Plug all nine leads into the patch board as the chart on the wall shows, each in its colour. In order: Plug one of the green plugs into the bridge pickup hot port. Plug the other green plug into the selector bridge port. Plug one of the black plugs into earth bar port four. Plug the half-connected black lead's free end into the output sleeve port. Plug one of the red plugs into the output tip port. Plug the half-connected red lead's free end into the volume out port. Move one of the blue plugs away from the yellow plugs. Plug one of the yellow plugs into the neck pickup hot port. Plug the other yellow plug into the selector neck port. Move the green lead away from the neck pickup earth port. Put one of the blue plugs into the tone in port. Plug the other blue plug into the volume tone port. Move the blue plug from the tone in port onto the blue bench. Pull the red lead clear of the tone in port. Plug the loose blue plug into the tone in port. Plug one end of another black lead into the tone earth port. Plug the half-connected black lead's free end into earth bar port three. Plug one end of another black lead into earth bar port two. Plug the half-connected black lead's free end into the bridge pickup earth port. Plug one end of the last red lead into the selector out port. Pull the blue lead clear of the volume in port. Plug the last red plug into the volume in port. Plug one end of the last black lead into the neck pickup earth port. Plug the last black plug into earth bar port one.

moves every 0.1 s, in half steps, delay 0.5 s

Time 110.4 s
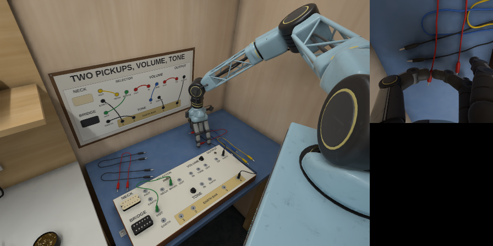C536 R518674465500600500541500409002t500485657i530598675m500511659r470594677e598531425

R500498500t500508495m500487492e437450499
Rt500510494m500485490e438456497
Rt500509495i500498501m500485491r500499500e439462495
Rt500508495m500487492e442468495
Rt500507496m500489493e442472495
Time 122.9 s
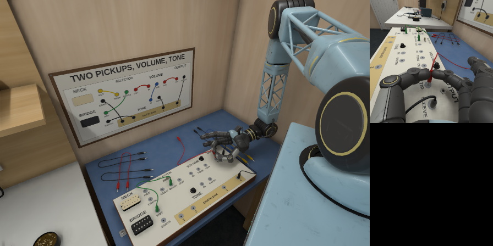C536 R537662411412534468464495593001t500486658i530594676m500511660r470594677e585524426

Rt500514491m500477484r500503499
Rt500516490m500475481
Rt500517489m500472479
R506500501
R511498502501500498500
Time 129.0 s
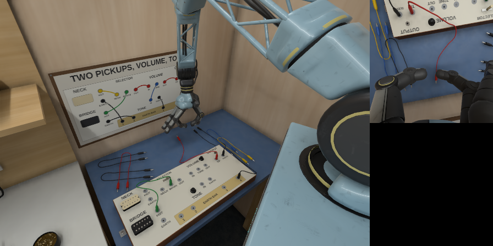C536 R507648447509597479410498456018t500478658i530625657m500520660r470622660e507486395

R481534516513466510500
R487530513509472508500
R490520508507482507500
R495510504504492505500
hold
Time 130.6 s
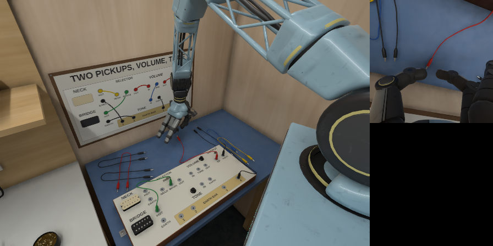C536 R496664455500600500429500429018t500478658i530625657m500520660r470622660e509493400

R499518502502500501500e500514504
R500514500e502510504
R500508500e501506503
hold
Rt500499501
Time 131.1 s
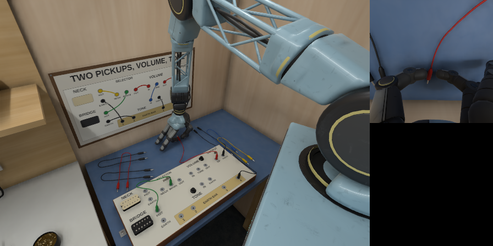C536 R496679455500600499417500445018t500478658i530625657m500520660r470622660e505507403

hold
Rt500500501m500499501r500503497
R499506502t500504501m500496501
hold
R499506502m500496501
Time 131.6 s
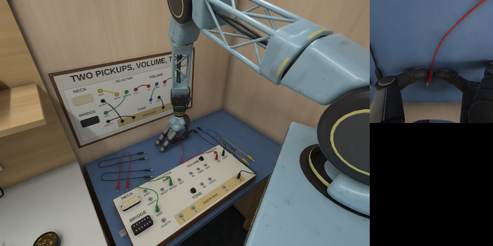C536 R496681455500600500417500445018t500479657i530625657m500520659r470622660e505508404

R499508502t500503501m500496501
Rt500503501m500496501
Rm500496501
Rt500499500m500499500
Rt500505497i500496503m500490495r500502499
Rt500511493i500493506m500480487r500498501
Rt500516490i500492506m500475482r500494505
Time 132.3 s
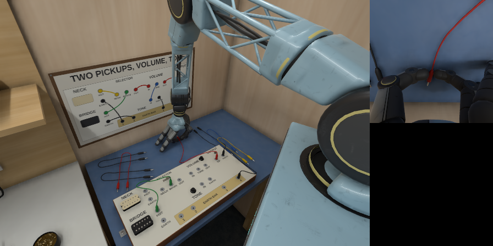C536 R496681455500600500417500445008t500483657i530625657m500514660r470621660e505508404

R499506497t500514492i500492506m500478486r500492506
Rt500513493i500492506m500481489
R500504500t500511495i500492506m500484491r500492506
R502498501t500510496i500492506m500485493r500492506
R502490501t500508497i500492506m500488494r500492506
R503480499t500508496i500492505m500487493r500492505
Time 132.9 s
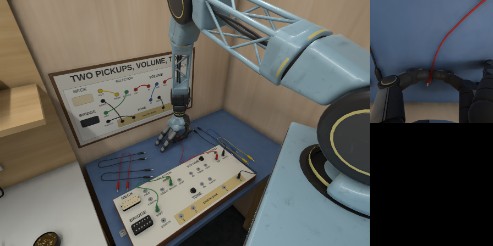C536 R495681455500600500417499445003t500484656i530620660m500511658r470621661e506508405

R503470499i500492505m500486492
R500466500t500511494i500493505m500484491r500495503
R500478500t500509496i500493504m500487493r500492505
Rt500508496i500492505m500488494r500492505
Rr500492504
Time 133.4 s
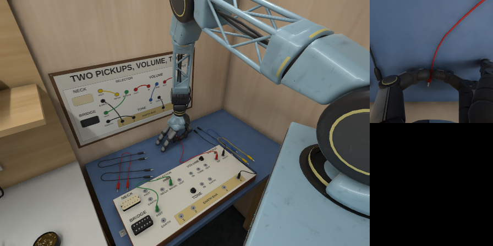C536 R495680455499600499417498445002t500485657i530614665m500511659r470614665e507507405

Ri500494503m500487493
R501496498i500497501r500496502
R504488493495498497500i500497501r500496502
R510476485489496495500i500498501
R515456472480494490500
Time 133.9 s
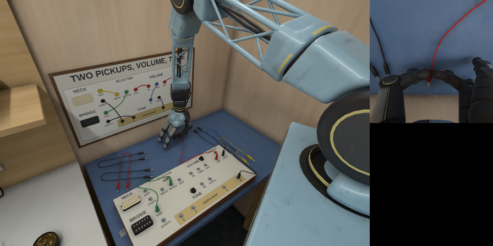C536 R496674455500600500417500445002t500485657i530601673m500511659r470602673e506503402

R524440461473492486500i500498501e478476475
R530430448469490481500t500510494i500499500m500485491
R536428438466490479500t500512493m500482489
R541430434466490479500t500513492m500479487
R543440430465490476500t500515491m500477485
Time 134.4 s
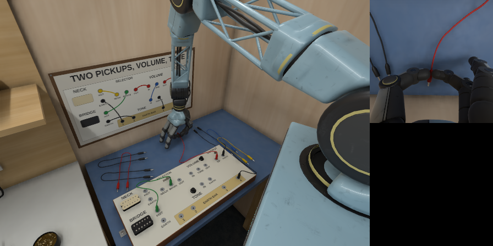C536 R497671453502600495418499443002t500485657i530596676m500511660r470595676e505500401

R543460430465490476500t500516489m500475482
R539480430465490476500t500517489m500473482e472528492
R541494431466488474500t500518489m500473481
R542500429466488474500t500518488m500472480
R543504428466488474500
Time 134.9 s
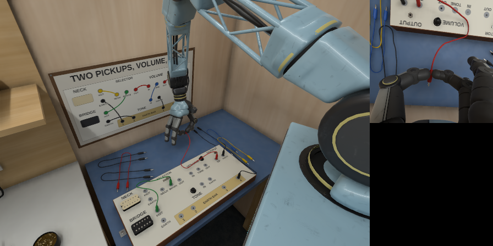C536 R506653438520593470423496437002t500486657i530594676m500511660r470595676e501492394

R543506428468488473500
R542506429469488474500e462564493
R539508430469488474500
R534516438470486472500
R529528450472486473500
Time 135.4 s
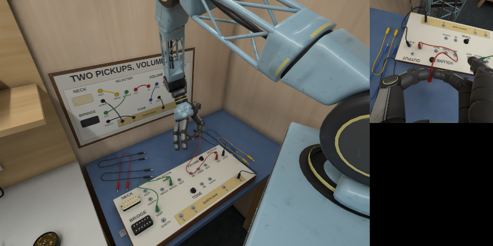C536 R518648419541575449428492431001t500486658i530595676m500511660r470595676e494500392

R521538463476488478500
R514542473482492484500t500516489i500499500m500474481r500499500
R508536486489496491500t500513492i500497502m500478486r500496501
R503524495496498495500t500511494i500494502m500483490r500494502
R500512500t500509495i500497501m500485492r500498501
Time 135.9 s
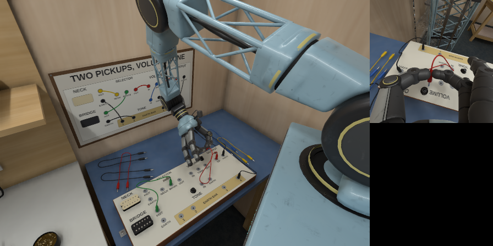C536 R528650402563548438434490425001t500486658i530595676m500511660r470595676e485517390

Ri500501500r500501500
Rr500503499
hold
Ri500501499r500502499
R497504505
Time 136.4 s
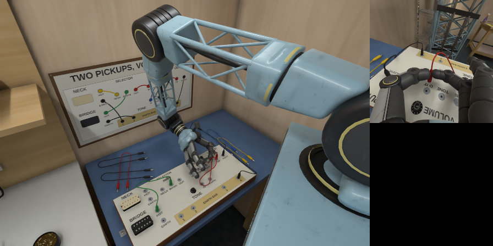C536 R531658398570534437437488423002t500486658i530590678m500511660r470590678e483531391

R493514512
R494518513
R500518504
R501512498
R501508498
R500504500
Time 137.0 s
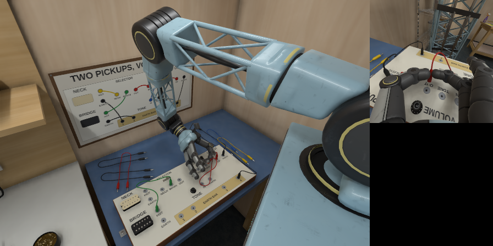C536 R530659398570534437437488423002t500486658i530593677m500511660r470593677e484532391

Rt500510494i500501500m500484490r500501500
Rt500512493m500481488
Rt500514491m500479486
Rt500517489m500475483
R496500502t500519488m500473480
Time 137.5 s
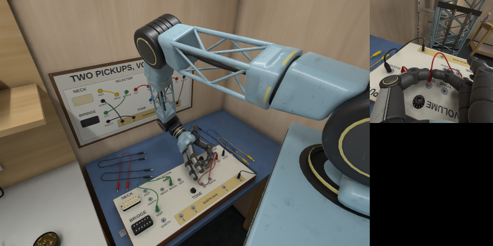C536 R530662399570534437437488423002t500486658i530593676m500511660r470594677e484535392

R494498506t500519487m500471479
R490498508502500504500t500519487e496492495
R486498510506500509500
R484498511510502514500t500520486m500471478
R484500511516502519500
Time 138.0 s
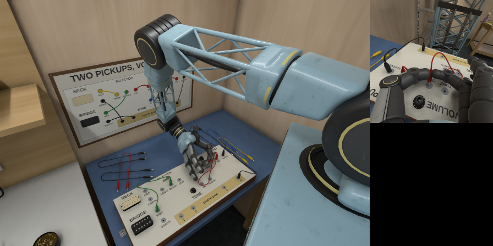C536 R530662399570534437437488423001t500486659i530595676m500510661r470595676e484535392

R486502510517502522500
R490502508516502519500
R492504505510502514500
R492504505
hold
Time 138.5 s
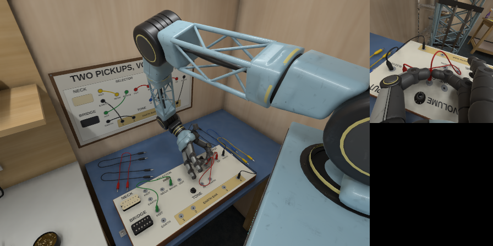C536 R528662401567541438437488423001t500485660i530594676m500510661r470595677e484529392

hold
R493504503
R492508502
R492512502501500503500
R492516502
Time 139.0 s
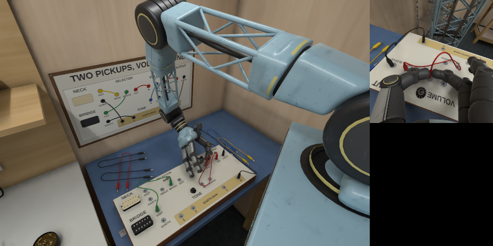C536 R528662402561553442437488423002t500485660i530594676m500510661r470595677e486521392

R492518502
R492522502500500504500
R493524500
R493522500
R494518499
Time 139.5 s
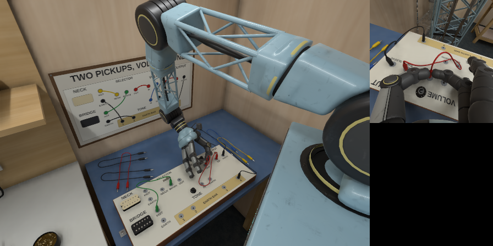C536 R528663402561553441437488423002t500485660i530594676m500510661r470595677e486522392

hold
hold
R494512499t500512493m500483490
R494510499t500499500m500499500r500499500
R494508499m500500501r500501500
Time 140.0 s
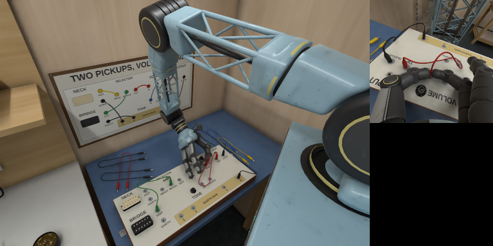C536 R527665402560553440438484423002t500485660i530594676m500511661r470595676e488524394

R496506500m500501500r500501500
R498502499t500500499m500501500r500499500
R499498497t500499499m500501499
Rt500495499i500502499m500505499r500500499
Rt500492499i500515492m500508499r500514493
Rt500493498i500520489r500516491
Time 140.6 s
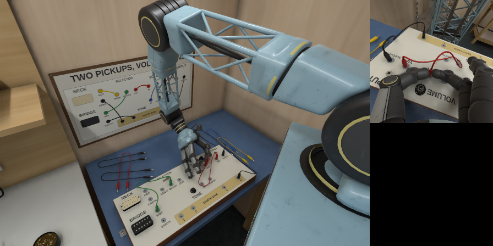C536 R527665402560554441438484423005t500483661i530594676m500511662r470597676e488523394

Rt500498498i500520488r500525483
Rt500501499i500515489r500517487
R498496503i500510492e493502493
R493484507501498498500
R484468514501494498500i500505496m500500499
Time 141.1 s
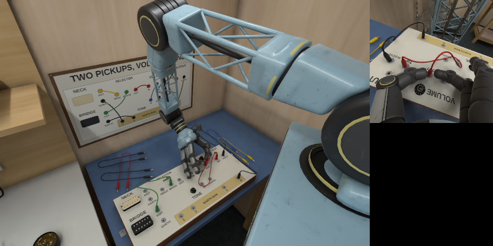C536 R526665402560554441438486423018t500477659i530607670m500518661r470607670e487523393

R480448521500488500500
R486436522500482500500i500502498
R498428518501478498500i500502498
R509428512501474498500e476440455
R514430511501472498500i500503497e479438451
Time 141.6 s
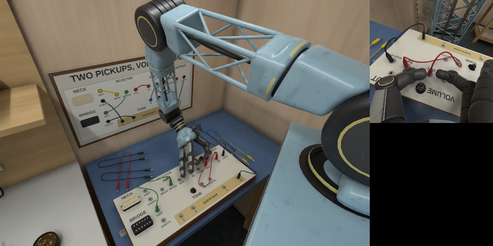C536 R525662403562554442439487422019t500478658i530623659m500520660r470624657e485521391

R517442511501472498500
R521460511502472497500
R523480512502472497500
R521492511501472498500
R519498512503470499500
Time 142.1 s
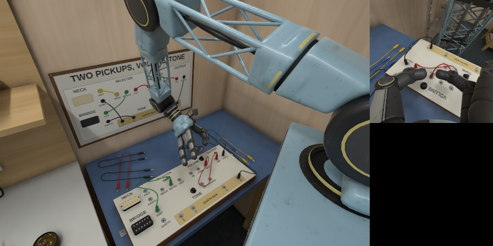C536 R525644408572555456455488411019t500478658i530622659m500520660r470624657e481505382

R521500511503470499500
R521502511503472499500
R521502511503472499500
R521500511503472499500e473498460
R521500511503472499500
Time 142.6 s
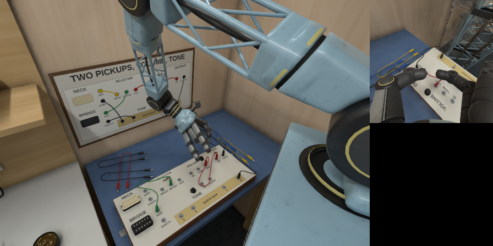C536 R531638412581554476479489403019t500478658i530622659m500520660r470624657e478498374

R521500511503472499500
R523502512503470499500
R524500510502470501500
R522500509502472501500
R524500510503472499500
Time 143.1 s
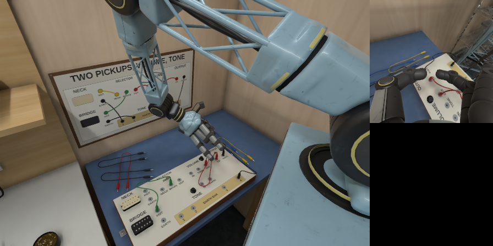C536 R537638415584554498503491400019t500478658i530622659m500520660r470624657e472497365

R523502512503472499500
R523500512502472504500
R523498512499472509500
R526498511496472514500
R525498513493472519500
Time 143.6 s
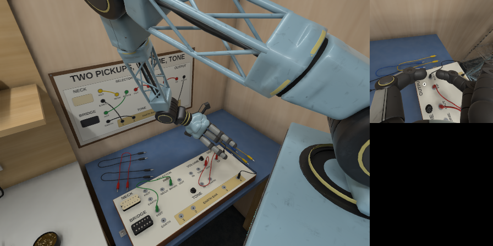C536 R543638419582554520528492404019t500478658i530622659m500520660r470624657e466498355

R525496513489472521500
R528496512485474524500
R528496512485474524500
R527496514485474524500
R525496513484472523500e494530510
